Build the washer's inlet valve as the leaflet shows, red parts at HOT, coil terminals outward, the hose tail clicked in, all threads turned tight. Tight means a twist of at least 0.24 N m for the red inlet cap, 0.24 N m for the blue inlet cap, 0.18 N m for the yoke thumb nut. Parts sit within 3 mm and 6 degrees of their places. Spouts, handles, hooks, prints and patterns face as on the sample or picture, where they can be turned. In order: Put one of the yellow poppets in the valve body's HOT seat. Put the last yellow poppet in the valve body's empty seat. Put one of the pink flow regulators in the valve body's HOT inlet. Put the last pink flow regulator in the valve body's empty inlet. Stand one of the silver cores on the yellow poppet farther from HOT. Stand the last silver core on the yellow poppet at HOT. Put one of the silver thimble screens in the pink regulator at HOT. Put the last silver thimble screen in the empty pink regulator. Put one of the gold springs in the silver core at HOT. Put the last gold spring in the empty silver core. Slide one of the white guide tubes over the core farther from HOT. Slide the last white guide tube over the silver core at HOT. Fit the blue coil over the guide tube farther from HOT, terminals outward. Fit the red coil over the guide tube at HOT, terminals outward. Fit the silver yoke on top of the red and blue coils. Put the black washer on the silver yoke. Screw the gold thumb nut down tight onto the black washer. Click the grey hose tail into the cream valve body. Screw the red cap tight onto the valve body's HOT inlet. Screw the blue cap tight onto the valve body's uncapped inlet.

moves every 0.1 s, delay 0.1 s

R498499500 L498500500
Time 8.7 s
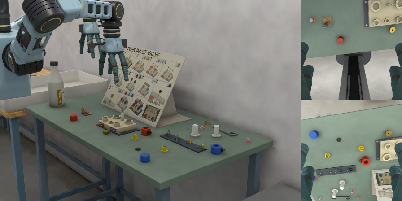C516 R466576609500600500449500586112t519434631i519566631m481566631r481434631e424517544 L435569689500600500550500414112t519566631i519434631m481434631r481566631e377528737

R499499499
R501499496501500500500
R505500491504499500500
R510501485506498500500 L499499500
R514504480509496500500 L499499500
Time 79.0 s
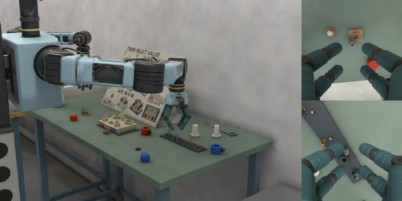C516 R524627616499600499402499482019t519482631i519518631m481518631r481482631e497564545 L423612716500600500551500414026t519521631i519479631m481479631r481521631e346558725

R503506499
hold
hold
hold
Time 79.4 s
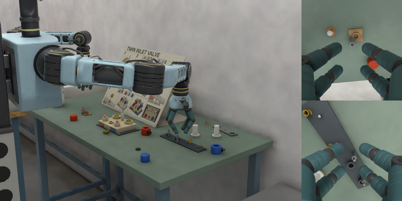C516 R526629615500600500402500482019t519482631i519518631m481518631r481482631e497565545 L422612716500600500551500414026t519521631i519479631m481479631r481521631e346558725

R498501498
R497503497
R497506496
R497509497
R498513497
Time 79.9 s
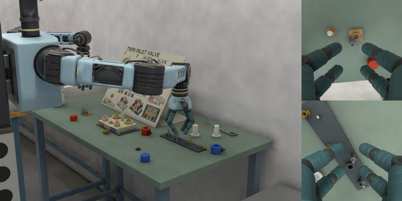C516 R526630615500600500402500482019t519482631i519518631m481518631r481482631e497565544 L422612716500600500551500414026t519521631i519479631m481479631r481521631e346558725

R498516498
R498516498
R499514499
R499510499
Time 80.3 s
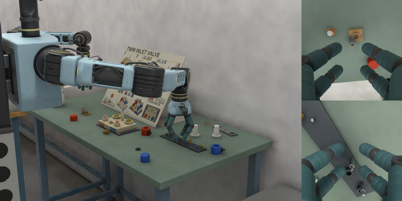C516 R525635614500600500402500482019t519482631i519518631m481518631r481482631e497567544 L422612716500600500551500414026t519521631i519479631m481479631r481521631e346558725

R499507499
hold
hold
hold
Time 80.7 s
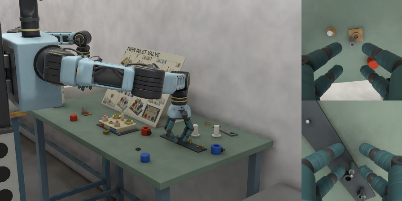C516 R525638614500600500402500482019t519482631i519518631m481518631r481482631e496568545 L422612716500600500551500414026t519521631i519479631m481479631r481521631e346558725

hold
Rt500505500i500496500m500495500r500505500
hold
Rt500505500i500496500r500505500
Rt500505500i500496500m500495500r500505500
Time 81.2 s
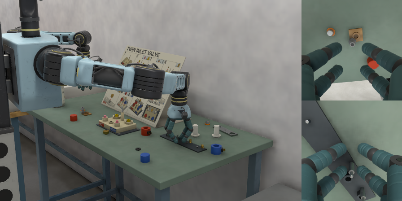C516 R525638614500600500402500482012t519486631i519515631m481514631r481486631e496568545 L422612716500600500551500414026t519521631i519479631m481479631r481521631e346558725

Rt500505500i500496500m500495500r500505500
Rt500505500i500496500r500505500
Rt500505500i500496500m500501500r500501500
Rt500505500i500496500m500501499r500500499
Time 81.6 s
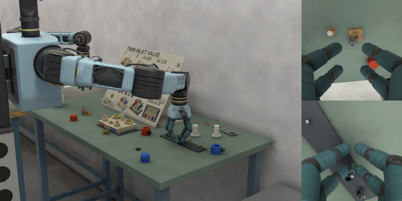C516 R525638614500600500402500482004t519491631i519511631m481511631r481489632e496568545 L422612716500600500551500414026t519521631i519479631m481479631r481521631e346558725

Ri500496500r500500499
R500497499i500495500m500499500
R500493500t500502499i500498499m500498499r500503499
R499487500t500504498i500495497m500495498r500506498
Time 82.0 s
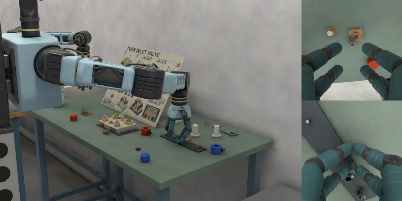C516 R525638614500600500402500482000t519495632i519508632m481513631r481489631e496568545 L422612716500600500551500414026t519521631i519479631m481479631r481521631e346558725

R499484499i500496497m500495498e501491500
R499482499i500495498m500495498r500506498
R499483499
R499487499
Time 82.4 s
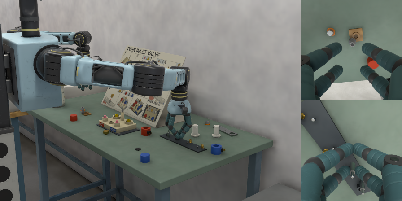C516 R525633614500600500402500482000t519496631i519508631m481512631r481490631e497566544 L422612716500600500551500414026t519521631i519479631m481479631r481521631e346558725

R500491499
hold
hold
hold
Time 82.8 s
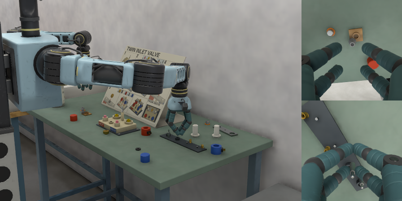C516 R525630614500600500402500482000t519496631i519508631m481512631r481490631e497565544 L422612716500600500551500414026t519521631i519479631m481479631r481521631e346558725

R499499500
hold
Ri500496498
hold
R499499499t500503499
R498495500
R495490502
R487486510
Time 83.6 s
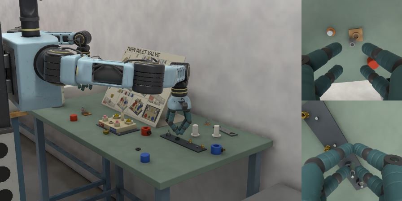C516 R525629614500600500402500482000t519496631i519508631m481512631r481490631e497564544 L422612716500600500551500414026t519521631i519479631m481479631r481521631e346558725

R476484519
R464486530t500502498
R454490538
R448494543i500496498
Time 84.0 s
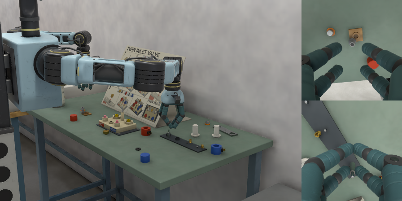C516 R519625619500600500402500482000t519496631i519508631m481512631r481490631e497563546 L422612716500600500551500414026t519521631i519479631m481479631r481521631e346558725

R445497545t500502499
R444499545
R444499545500500500500e499499546
R444500546
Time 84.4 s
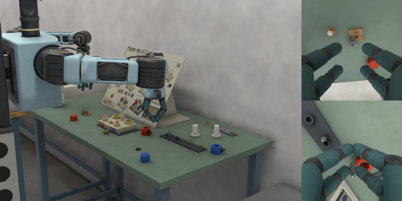C516 R501624636500600499402500482000t519495630i519508630m481512631r481490631e498564558 L422612716500600500551500414026t519521631i519479631m481479631r481521631e347558725

R445500545
R450501541i500497499
R457503535500500500500
R468506525
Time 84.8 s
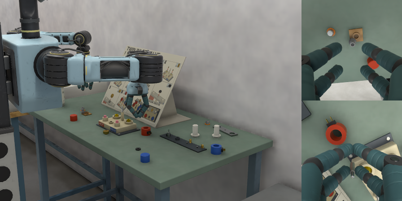C516 R484624650501600499402501482000t519495630i519508630m481512631r481490631e497564574 L422612716500600500551500414026t519521631i519479631m481479631r481521631e347559725

R479506516
R488505508
hold
hold
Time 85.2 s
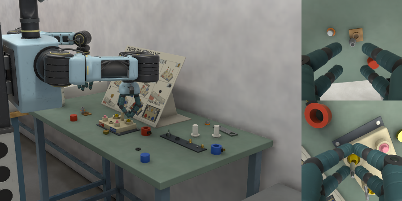C516 R477626656501600499402501482000t519495630i519508630m481512631r481490631e494565582 L422612716500600500551500414026t519521631i519479631m481479631r481521631e347559725

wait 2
R500500498
R500501497
R500502497
R499502497
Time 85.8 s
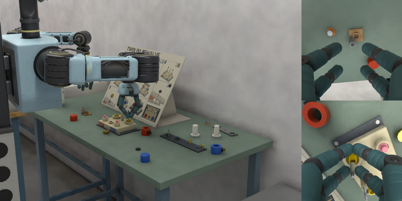C516 R477627656501600499402501482000t519495630i519508630m481512631r481490631e494565582 L422612716500600500551500414026t519521631i519479631m481479631r481521631e347559725

R499502498
R499502498
R500502498
R500502499
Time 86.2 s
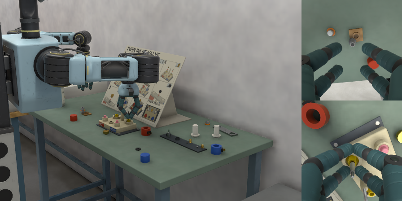C516 R477628656501600499402500482000t519495630i519508630m481512631r481490631e494565582 L422612716500600500551500414026t519521631i519479631m481479631r481521631e347559725

R500502499
R500502499
hold
hold
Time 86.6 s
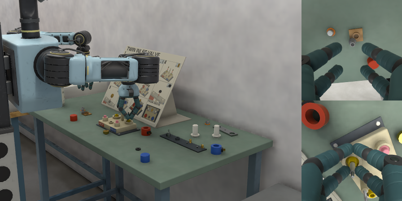C516 R477628656501600499402500482000t519495630i519508630m481512631r481490631e494566582 L422612716500600500551500414026t519521631i519479631m481479631r481521631e347559725

hold
R499501499
R499503499
R500505499
R500507498
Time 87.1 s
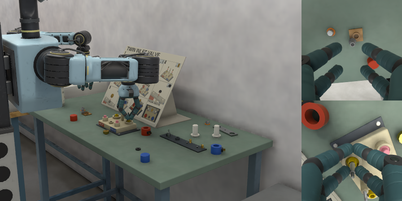C516 R477629656501600499402500482000t519495630i519508630m481512630r481490631e494566582 L422612716500600500551500414026t519521631i519479631m481479631r481521631e347559725

R500508498m500495499
R500508498
hold
hold
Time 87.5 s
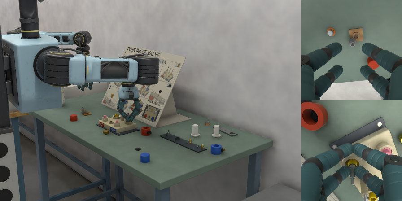C516 R477631656501600499402501482000t519495630i519508630m481511630r481491631e494567582 L422612716500600500551500414026t519521631i519479631m481479631r481521631e347559725

Rt500502499
R499500499
hold
hold
